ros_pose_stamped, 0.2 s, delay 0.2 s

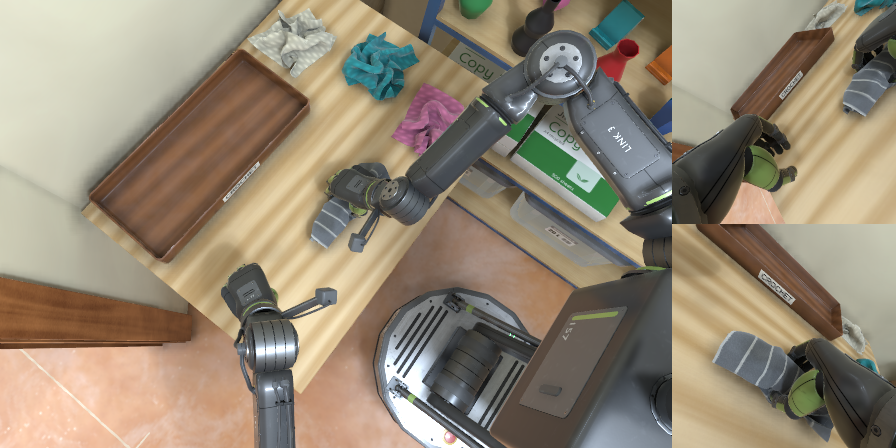R 516 -68 14, -1 0 -100, 100 -6 -1, 32, tips 17 25 123, 21 72 125, 4 73 124, -13 74 122, -28 71 109. L 530 175 91, -1 0 -100, -93 37 1, 26, tips 15 -26 125, 21 -67 125, 4 -68 125, -12 -68 122, -28 -69 110. Base. Camera 375 176 933, 14 -21 -97, -81 -59 1
right_pose: {position: {x: 0.5161, y: -0.0684, z: 0.0144}, orientation: {x: -0.726, y: -0.687, z: 0.003, w: 0.005}}
right_gripper: {position: 0.0321}
right_thumb: {thumb_x: 0.0167, thumb_y: 0.0251, thumb_z: 0.1230}
right_index: {index_x: 0.0214, index_y: 0.0717, index_z: 0.1248}
right_middle: {middle_x: 0.0037, middle_y: 0.0727, middle_z: 0.1243}
right_ring: {ring_x: -0.0126, ring_y: 0.0741, ring_z: 0.1216}
right_little: {little_x: -0.0278, little_y: 0.0712, little_z: 0.1093}
left_pose: {position: {x: 0.5303, y: 0.1754, z: 0.0907}, orientation: {x: 0.561, y: -0.828, z: -0.003, w: 0.002}}
left_gripper: {position: 0.0257}
left_thumb: {thumb_x: 0.0148, thumb_y: -0.0264, thumb_z: 0.1247}
left_index: {index_x: 0.0210, index_y: -0.0667, index_z: 0.1251}
left_middle: {middle_x: 0.0043, middle_y: -0.0675, middle_z: 0.1254}
left_ring: {ring_x: -0.0124, ring_y: -0.0679, ring_z: 0.1219}
left_little: {little_x: -0.0276, little_y: -0.0692, little_z: 0.1096}
base: {forward: 0.0000, left: 0.0000, turn_left: 0.000}

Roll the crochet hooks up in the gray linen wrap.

right_pose: {position: {x: 0.5159, y: -0.0686, z: 0.0128}, orientation: {x: -0.726, y: -0.688, z: 0.004, w: 0.004}}
right_gripper: {position: 0.0037}
right_thumb: {thumb_x: 0.0167, thumb_y: 0.0401, thumb_z: 0.1200}
right_index: {index_x: 0.0203, index_y: 0.0604, index_z: 0.1235}
right_middle: {middle_x: 0.0038, middle_y: 0.0655, middle_z: 0.1240}
right_ring: {ring_x: -0.0126, ring_y: 0.0711, ring_z: 0.1216}
right_little: {little_x: -0.0278, little_y: 0.0682, little_z: 0.1093}
left_pose: {position: {x: 0.5304, y: 0.1754, z: 0.0907}, orientation: {x: 0.561, y: -0.828, z: -0.003, w: 0.002}}
left_gripper: {position: 0.0258}
left_thumb: {thumb_x: 0.0150, thumb_y: -0.0270, thumb_z: 0.1247}
left_index: {index_x: 0.0210, index_y: -0.0665, index_z: 0.1251}
left_middle: {middle_x: 0.0043, middle_y: -0.0676, middle_z: 0.1253}
left_ring: {ring_x: -0.0124, ring_y: -0.0676, ring_z: 0.1218}
left_little: {little_x: -0.0275, little_y: -0.0690, little_z: 0.1097}
base: {forward: 0.0000, left: -0.0002, turn_left: 0.000}
